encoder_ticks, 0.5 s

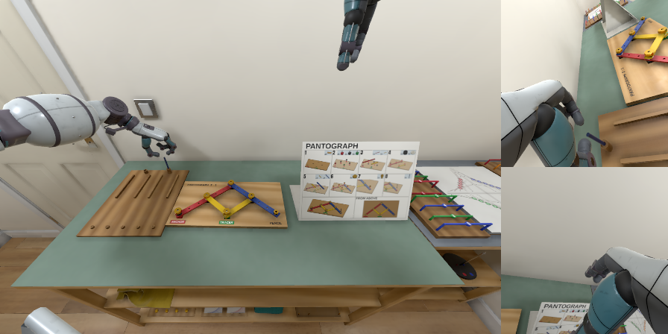R joints 137 29 -73 101 77 -105 74, 689 -14 528, 0 0 -100, 99 -11 0, 119, tips 21 -14 152, 30 130 154, 6 130 155. L joints 127 80 -114 75 130 -60 -69, 675 647 111, 1 0 -100, -63 78 -1, 14, tips 24 -34 133, 26 -82 135, 9 -55 92. Torso joints 455. Base. Camera 209 30 573, 72 27 -63, 35 -94 0
3608,2380,1213,3202,2924,854,2888,119,21,-14,152,30,130,154,6,130,155,3493,2953,756,2906,3531,1363,1262,14,24,-34,133,26,-82,135,9,-55,92,455,0,0,2048

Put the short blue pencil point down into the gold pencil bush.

3609,2380,1213,3201,2924,854,2887,119,21,-14,152,30,130,154,6,130,155,3470,2925,746,2865,3571,1336,1255,9,24,-36,133,26,-79,135,9,-55,93,454,0,0,2048
